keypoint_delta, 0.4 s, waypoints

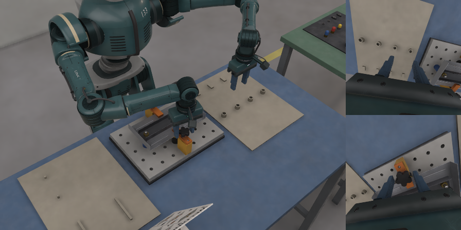R 68 995 876, 0 100 1, -90 1 -43, 51. L 283 947 1088, 0 100 0, -78 0 -62, 50. Base. Camera 1971, 2 72 69, 100 -3 0

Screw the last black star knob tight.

R500500500452499538547499461 L500500500 B500500500
